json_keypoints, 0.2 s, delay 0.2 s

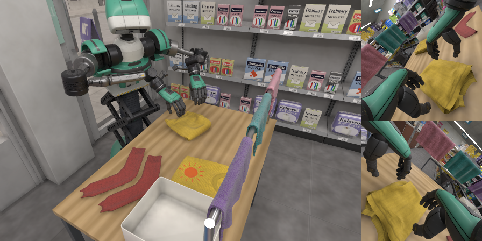R 515 -27 105, 12 4 -99, 93 34 12, 51, tips 15 14 124, 21 80 125, 4 80 125, -13 80 122, -28 83 109. L 506 119 113, 10 -6 -99, -87 48 -11, 46, tips 15 -16 124, 21 -78 125, 4 -78 125, -13 -78 121, -28 -80 110. Base. Camera 1228 -638 666, -62 56 -55, 68 74 -2
{"right": {"points": [501.0, -31.9, 224.2, 482.0, -38.7, 100.7, 548.0, -14.6, 109.5], "thumb": [14.6, 14.1, 124.3], "index": [21.0, 79.8, 125.1], "middle": [3.8, 80.0, 125.1], "ring": [-12.9, 80.3, 121.9], "little": [-27.7, 82.6, 109.4]}, "left": {"points": [494.5, 126.4, 231.7, 477.5, 135.5, 108.7, 535.2, 103.4, 116.3], "thumb": [14.9, -16.3, 124.1], "index": [21.2, -77.5, 125.0], "middle": [3.6, -77.8, 125.3], "ring": [-12.6, -78.2, 121.5], "little": [-27.8, -80.3, 109.5]}, "base": [0.0, 0.0, 0.000]}

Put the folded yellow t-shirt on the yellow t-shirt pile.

{"right": {"points": [564.4, -35.7, 226.3, 534.3, -44.4, 104.4, 606.8, -22.6, 108.5], "thumb": [14.6, 12.0, 124.3], "index": [21.0, 82.5, 125.1], "middle": [3.8, 82.7, 124.9], "ring": [-12.9, 82.9, 121.9], "little": [-27.8, 85.3, 109.4]}, "left": {"points": [559.6, 138.9, 235.2, 532.6, 148.9, 113.9, 596.2, 124.6, 116.8], "thumb": [15.5, -15.6, 124.1], "index": [21.2, -78.5, 125.0], "middle": [3.6, -77.9, 125.3], "ring": [-12.6, -78.8, 121.5], "little": [-27.7, -80.5, 109.5]}, "base": [0.0, -0.2, 0.000]}
